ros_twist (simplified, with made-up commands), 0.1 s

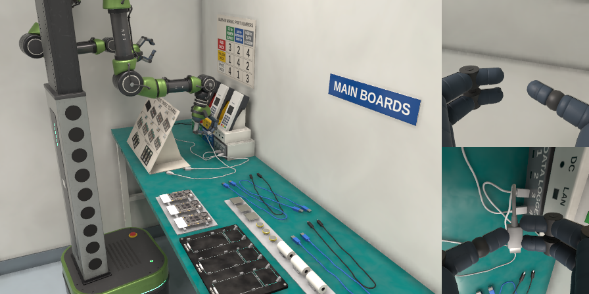R 434 -242 928, 35 0 -94, 94 4 35, 10, tips 0 -15 128, 12 13 131, -12 13 130. L 392 235 1263, 98 4 19, 19 1 -98, 23, tips 0 20 130, 12 -20 130, -12 -19 130. Base. Camera -414 -1726 1557, 49 79 -38, 85 -52 0

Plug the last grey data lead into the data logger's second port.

right_twist: {linear: {x: 0.019, y: 0.092, z: -0.036}, angular: {x: -0.33, y: 0.06, z: 1.37}}
right_gripper: {position: 0.000}
right_thumb: {thumb_x: 0.000, thumb_y: 0.000, thumb_z: 0.000}
right_index: {index_x: 0.000, index_y: 0.000, index_z: 0.000}
right_middle: {middle_x: 0.000, middle_y: 0.000, middle_z: 0.000}
left_twist: {linear: {x: 0.000, y: 0.000, z: 0.000}, angular: {x: 0.00, y: 0.00, z: 0.00}}
left_gripper: {position: 0.023}
left_thumb: {thumb_x: 0.000, thumb_y: 0.000, thumb_z: 0.000}
left_index: {index_x: 0.000, index_y: 0.000, index_z: 0.000}
left_middle: {middle_x: 0.000, middle_y: 0.000, middle_z: 0.000}
cmd_vel: {linear: {x: 0.000, y: 0.000}, angular: {z: 0.00}}
